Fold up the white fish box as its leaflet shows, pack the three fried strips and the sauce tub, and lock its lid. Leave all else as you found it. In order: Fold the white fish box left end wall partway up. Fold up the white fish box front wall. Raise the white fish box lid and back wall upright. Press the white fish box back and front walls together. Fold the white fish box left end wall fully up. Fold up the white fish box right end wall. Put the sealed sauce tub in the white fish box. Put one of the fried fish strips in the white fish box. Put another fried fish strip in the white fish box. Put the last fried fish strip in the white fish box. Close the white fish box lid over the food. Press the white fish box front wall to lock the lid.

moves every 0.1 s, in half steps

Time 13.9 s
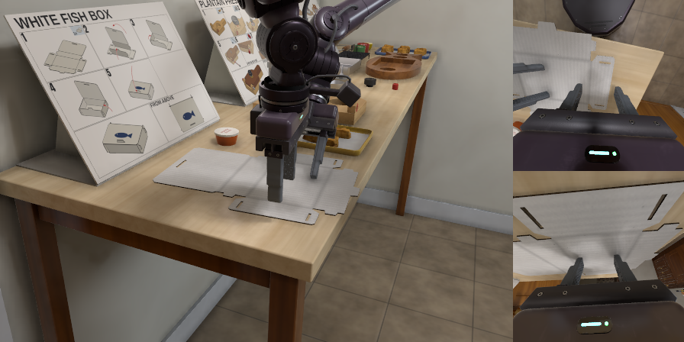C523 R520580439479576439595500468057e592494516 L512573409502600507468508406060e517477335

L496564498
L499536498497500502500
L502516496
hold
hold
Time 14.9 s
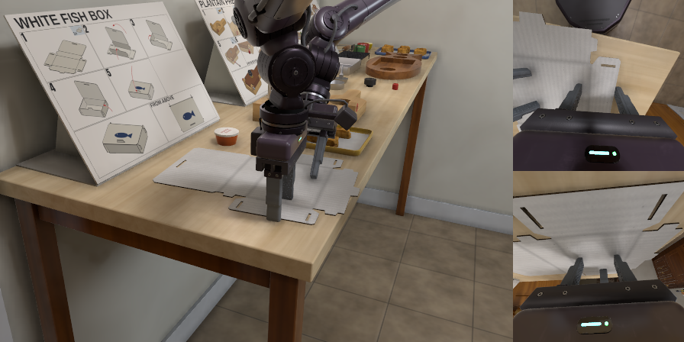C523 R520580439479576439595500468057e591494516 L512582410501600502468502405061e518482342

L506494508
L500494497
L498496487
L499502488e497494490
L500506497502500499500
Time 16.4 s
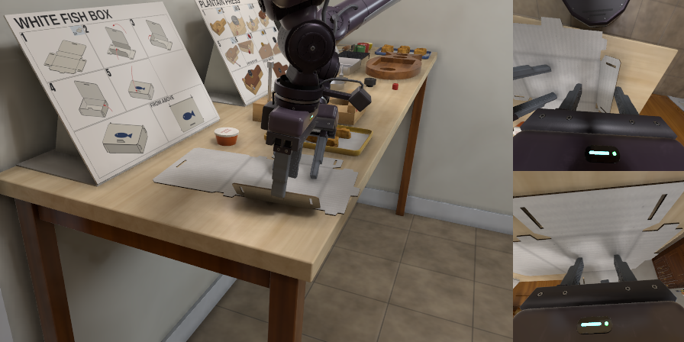C523 R520580439479576439595500468057e592494516 L514573415490599506467503406061e517479341

L510492520511500522500
L505502511511500522469
L506506508515502514500e504502482
L506500508516504505500
L504480495511512505500
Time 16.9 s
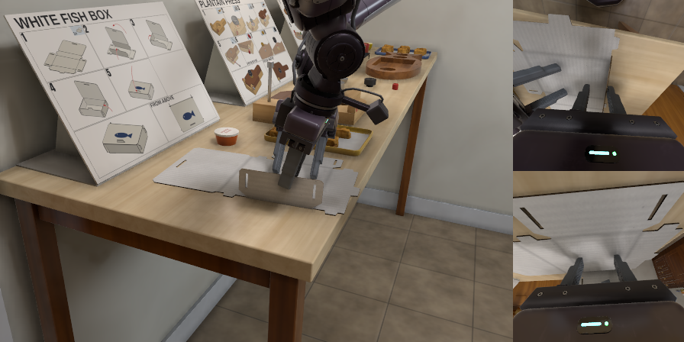C523 R520580439479576438595500468057e592494516 L515573418478596518464509407030e518479337

L503462483505520504507
L508470487504528505500
L516488498502532506516
L521500505500534507500
L519502509500536507522e496488501
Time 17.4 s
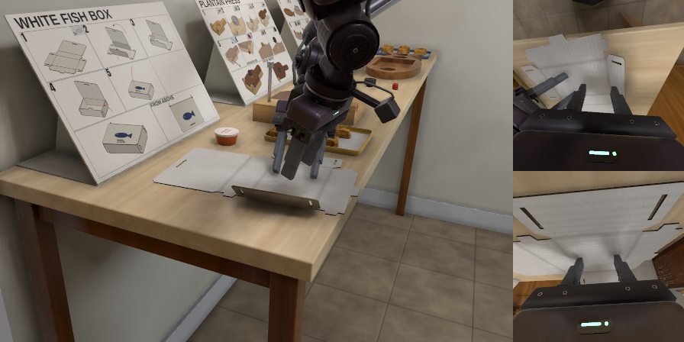C523 R520580439479576438595500468057e592494516 L519568417478594526439508421052e517475331

L519502509500536507500e494486499
L519502509502536506500e499492498
L520502507502534506500e499492498
L522504506501534509507e497492502
L521504509501536509500
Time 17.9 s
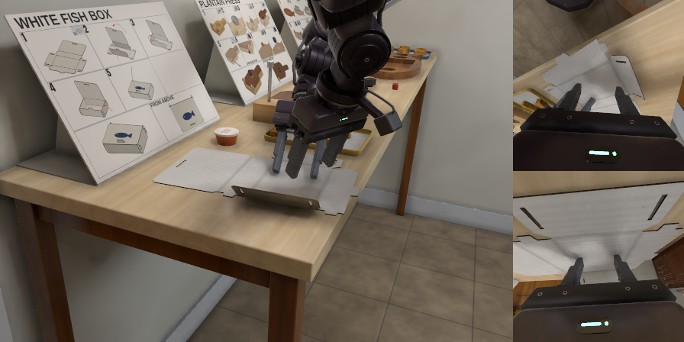C523 R520580439479576438595500468057e592494516 L524570420482593533416503446064e516472331

L521504509502536506500
L521502509502536506500
L520502507502534506506
L520502507500534507500e494488509
L523502508501536509500e495488514
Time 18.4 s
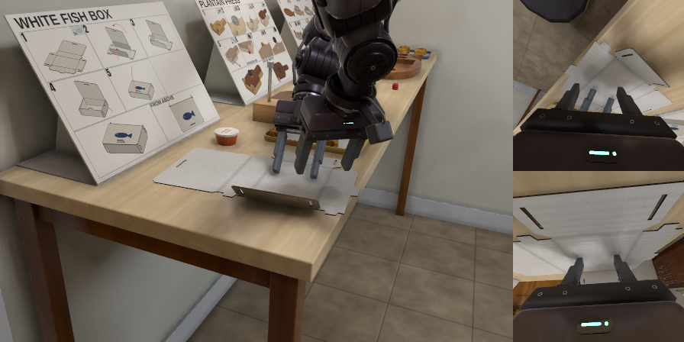C523 R520580439479576438595500468057e592494516 L529570423488591539403497478070e515470332

L523504508501536509500e495490511
L520504507502534506500e496492508
L520502507502534506500e495492511
L522504506500536507500e495492514
L523504508500536507500e495492516
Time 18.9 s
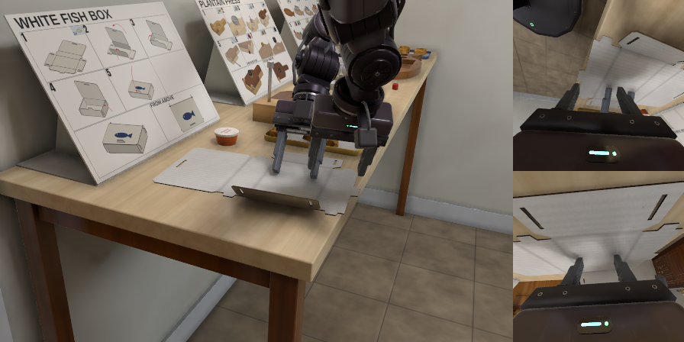C523 R520580439479576438595500468057e592494516 L535571425495590543401491508070e514468335

L520510507502534506500e497496520
L518528507502530506500e501514514
L512544503501524504500e509538506
L507544500500514503500e511540502
L503532498
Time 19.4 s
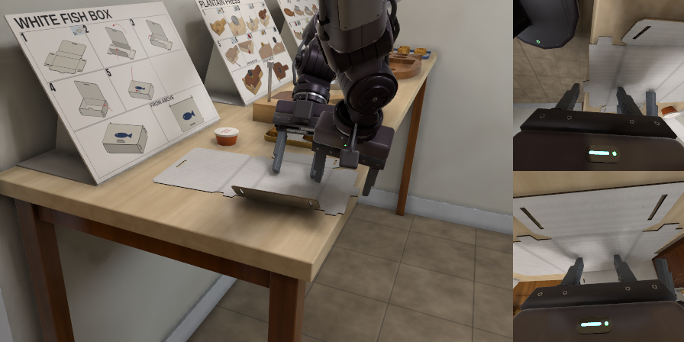C523 R520580439479576438595500468057e592494516 L539580427502590544406486532070e515473338

L502518499
hold
hold
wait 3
L499498496
hold
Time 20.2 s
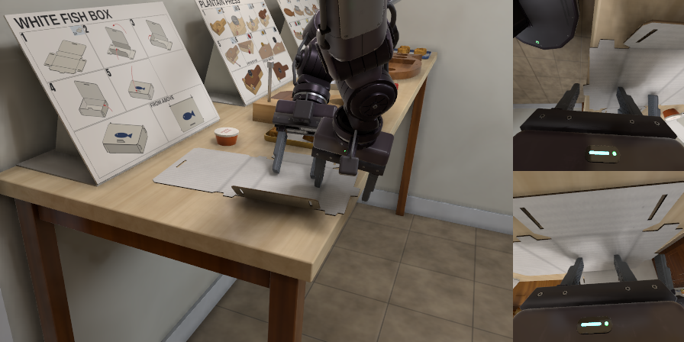C523 R520580439479576438595500468057e591494516 L539582427502590544406486532070e516475339

hold
hold
L490500503
L481500504
L485498503
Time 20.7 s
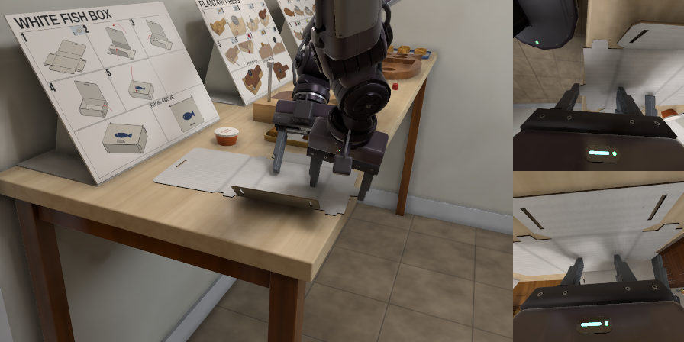C523 R520580439479576438595500468057e591494516 L537582428502590543406487533071e516475339

L490496500
L490488500
L488476501
L487468502
L484466505
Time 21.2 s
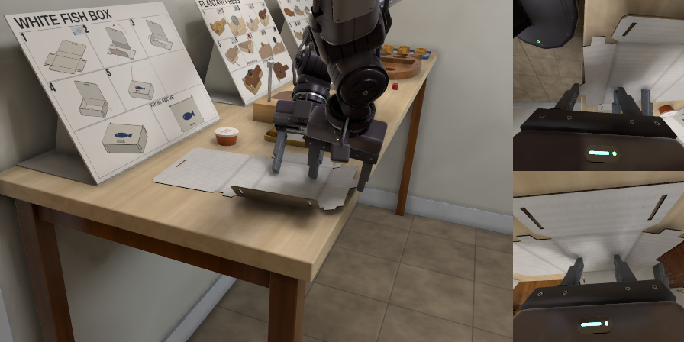C523 R519580439479576438595500468057e591494516 L536578428503590543406487533071e515472338

L479466505e493476498
L475464506e493474498
L469468508e494476499
L467478509501498502473
L475502506499498496500
